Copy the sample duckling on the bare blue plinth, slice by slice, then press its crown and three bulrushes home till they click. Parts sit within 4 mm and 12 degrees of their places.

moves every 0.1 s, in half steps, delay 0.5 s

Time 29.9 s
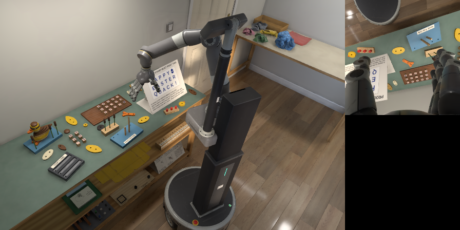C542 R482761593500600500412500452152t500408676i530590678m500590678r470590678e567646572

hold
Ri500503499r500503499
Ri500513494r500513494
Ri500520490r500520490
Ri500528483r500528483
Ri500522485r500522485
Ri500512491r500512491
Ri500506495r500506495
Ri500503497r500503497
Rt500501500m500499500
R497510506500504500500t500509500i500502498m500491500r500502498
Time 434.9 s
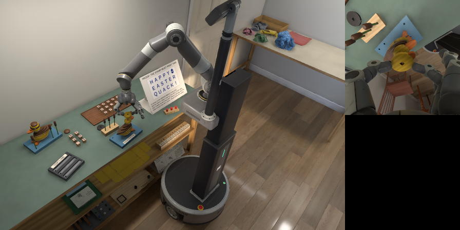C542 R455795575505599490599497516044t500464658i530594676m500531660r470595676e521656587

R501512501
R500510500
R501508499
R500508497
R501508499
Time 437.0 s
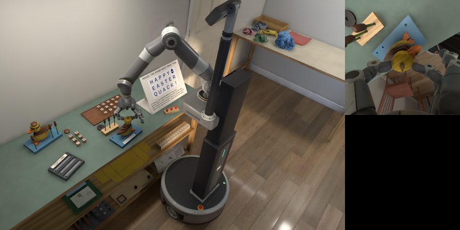C542 R455806574504599490599498517044t500464658i530594676m500531660r470595676e515661587

R500500500t500497505m500503500
Rt500496507m500505502
Ri500502499m500505503r500502499
Rm500503503
Rt500500499i500513493m500503504r500514492
Ri500520489r500517491
Rr500516490
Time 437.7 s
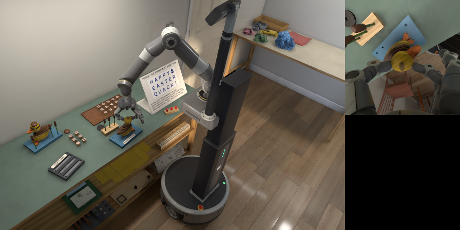C542 R455806575504599490599498517046t500463660i530594676m500532660r470595676e515661587

Ri500516489r500515490
Ri500511492r500512490
Ri500509493r500509492
Rr500505496
hold
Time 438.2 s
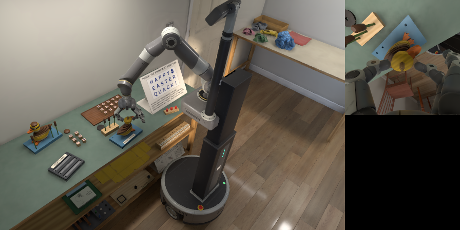C542 R455806574504599490599498517055t500460665i530606670m500538665r470606670e515661587

R500488500t500498501m500500501r500501499
R499466501500496500500
R493446502503486500500r500501499
R484434502506472503500r500503497
R476444502509458503500r500503497
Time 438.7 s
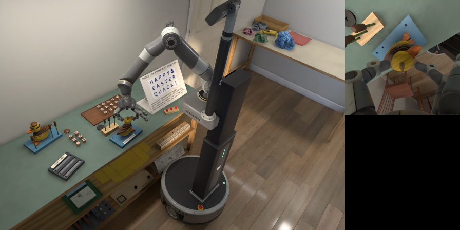C542 R455806574504599490599498517055t500460663i530624657m500539666r470623658e515661587

R472468504511446503500r500504496
R469490504510442504500r500503497e490508502
R468498505510442507500r500503497e489510506
R469500506510442507500r500503497
R470502505509442508500r500503497
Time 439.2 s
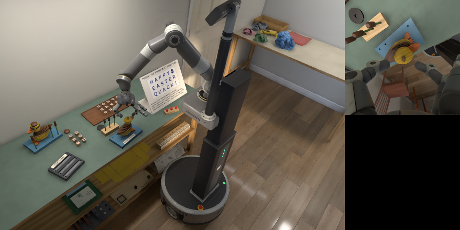C542 R453795575503600492596499528057t500459664i530624657m500539667r470622660e520657587

R470504505507442510500r500503497
R472506506506442511500r500503497
R470506508505442513500r500506494
R470506508503442514500
R470504508502442513500
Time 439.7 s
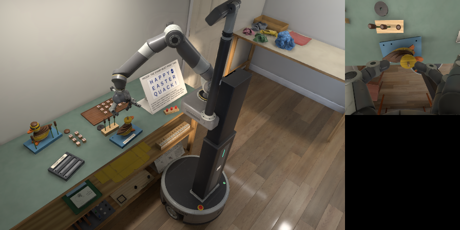C542 R445791576500600503568498573057t500459665i530624657m500539667r470619662e519658587

R472504506500442511500
R470504508499442513500
R469506509498442514500
R469506509496442513500
R469506509495442509500e488530585
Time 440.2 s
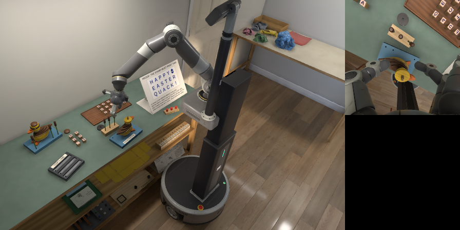C542 R436793578487599505518497598057t500459664i530624657m500539667r470618663e518659590

R468504511494442506500
R468504511496442504500
R466504509496440504500
R465506508496440502500
R466506509499442499500
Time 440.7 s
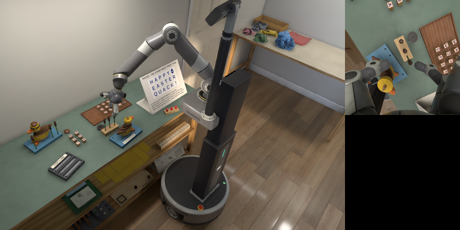C542 R427794580476597494462496592057t500459664i530624657m500539667r470619662e516662604

R466506507500440500500
R465506505499440501500
R465506508500440500500
R465510508500440500500
R466520504500440500500
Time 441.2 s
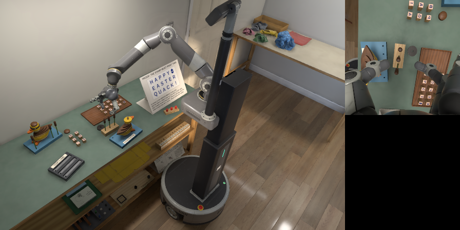C542 R418795582481596478418497557057t500459664i530624657m500539667r470619662e510676623

R469542504500446500500
R473572505500454500500
R482590505500468500500
R490590502501484501500
R496578502501494501500
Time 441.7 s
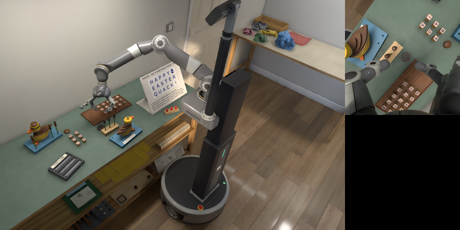C542 R409797584496596471400497503057t500459664i530624657m500539667r470619662e500694626

R500564500
R500548500
R500532500
R499516501
R500506500
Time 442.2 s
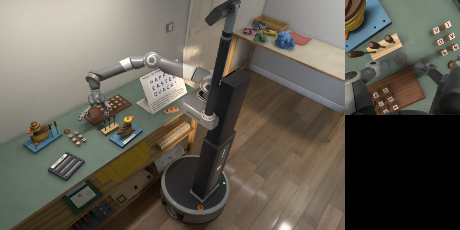C542 R403816585508595471406498467057t500459664i530624657m500539667r470619662e491719616

hold
hold
hold
R497518511497496500500t500503497
R498538520494492500500t500504499i500499501m500495499r500505496
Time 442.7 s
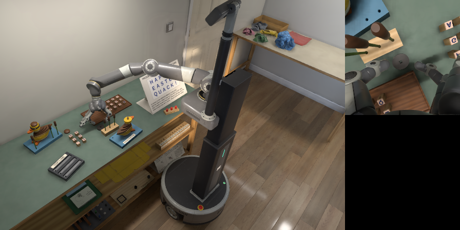C542 R403828585508595471406498466057t500459664i530624657m500539667r470619662e489728614

R499542516t500502498i500500499m500498496r500506495
R500532506t500502500m500497499
R501526499500500500500t500505499i500498502m500492498r500499500
R501524499t500500499i500503497m500500499r500501499
R499520501t500502500i500502498m500495497r500499501
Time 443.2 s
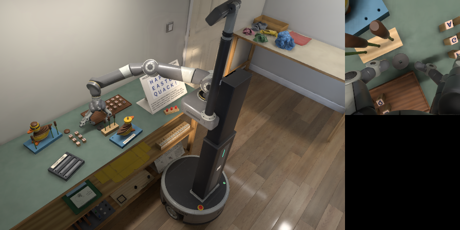C542 R403829586508595471407497465056t500459664i530624657m500539667r470619662e489729614

R499514501t500497500i500504496m500505499r500503497
R500508500t500498499i500505496
Ri500503497
Ri500505496m500502500r500505496
Rr500503498
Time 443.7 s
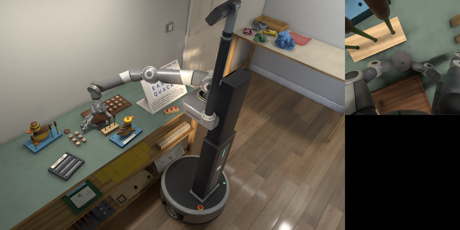C542 R403838588509595469407497462044t500464662i530620661m500532664r470622660e489739611

Rt500504497m500496497r500504496
Rt500505497m500495497
hold
Rm500496499
Rt500498502i500499501r500499501
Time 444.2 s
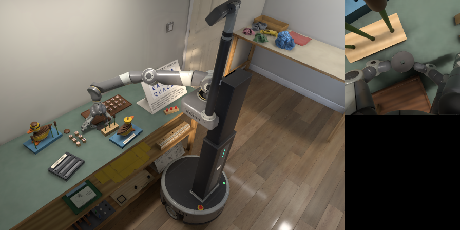C542 R402841588509595469407497462051t500462660i530623659m500536663r470621661e489742610

Rt500500502i500494505m500494498r500495505
Ri500493506r500493506
Rt500502499i500493506r500492506
Rt500503498i500492506m500495498r500492506
Ri500492506r500492506
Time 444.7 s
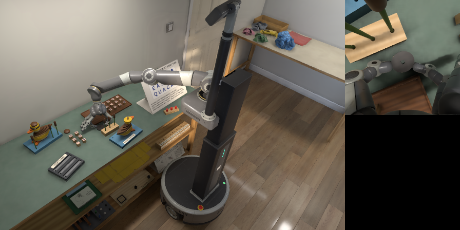C542 R402841588509595469407497462045t500465658i530625657m500533661r470624657e489742610

Ri500492505
R503500500i500493505m500494498r500492506
R503494500t500506498i500494504m500490496
R503486500i500493504m500489496r500492505
R503472500i500496502r500492505
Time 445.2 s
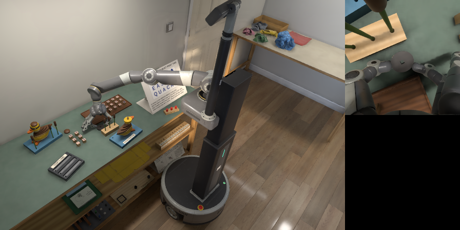C542 R402840588509595469407496462045t500464659i530615665m500532660r470617663e489741610

R501458499t500507497i500496502r500492505
R500440500i500495502r500492505e502458518
R501426501r500492504
R501408501i500495502r500495502
R504398498i500496502r500497501
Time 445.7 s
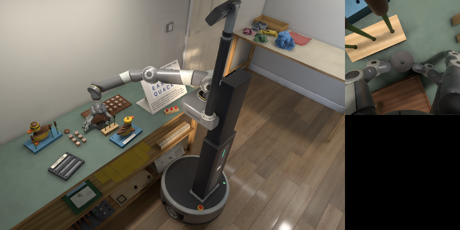C542 R402838588509595469407496463045t500464659i530604672m500532660r470609669e489739611

R511396497r500496502
R524400495
R545420490
R566442483e541416547
R583460480499498499500
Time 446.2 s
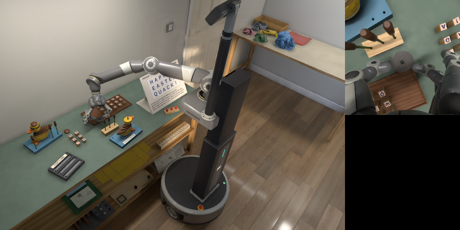C542 R402818588509595469407496463045t500464659i530598675m500532660r470599675e490725616

R593472478
R601482475
R604488475500498497500
R597496476
R587502478499498499500
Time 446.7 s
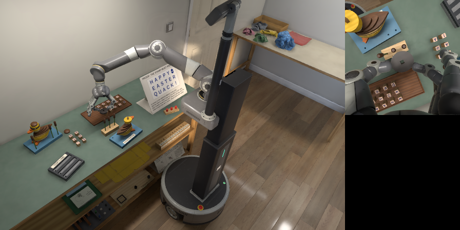C542 R414797585508595469407496463045t500464659i530595676m500532660r470595676e498701625

R573506481e532472516
R558508486e523482514
R541508489e514488508
R528506494e507492504
R515502495e504498501
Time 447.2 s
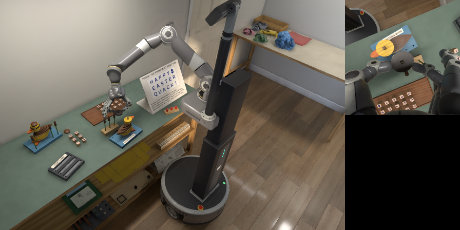C542 R441794578509595470408496461045t500464659i530595676m500532660r470595676e512681634

hold
R501500501
hold
hold
R500504503501494501500
